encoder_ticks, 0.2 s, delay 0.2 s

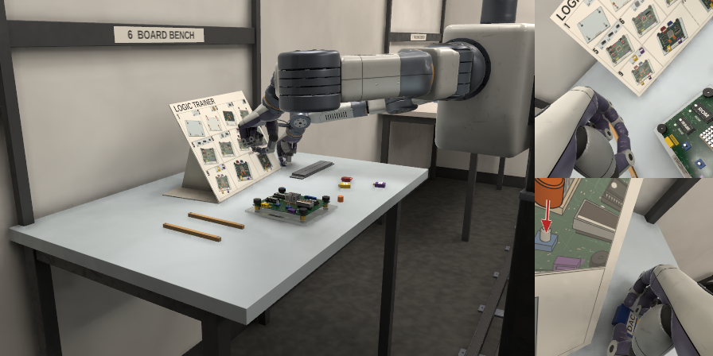R joints 70 7 -81 38 34 -64 75, 772 -144 4, 3 -1 -100, 86 -51 3, 13, tips 17 26 107, 17 65 108, 6 43 74, -10 40 66, -22 39 60. L joints 90 81 -93 130 58 -65 57, 469 311 161, -1 0 -100, -100 -1 1, 0, tips 17 -40 106, 19 -51 108, 7 -44 68, -10 -41 60, -22 -40 54. Torso joints 673. Base. Camera -324 1189 433, 64 -72 -27, -75 -66 0
2849,2129,1132,2485,2440,1320,2897,13,17,26,107,17,65,108,6,43,74,-10,40,66,-22,39,60,3071,2964,988,3531,2707,1304,2702,0,17,-40,106,19,-51,108,7,-44,68,-10,-41,60,-22,-40,54,673,0,0,2048

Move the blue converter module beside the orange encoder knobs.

2849,2128,1132,2484,2440,1321,2897,0,17,30,105,18,60,106,6,43,72,-10,40,63,-21,39,58,3071,2964,988,3531,2707,1304,2702,0,18,-41,105,20,-49,106,7,-44,68,-10,-41,60,-21,-40,54,673,0,0,2048
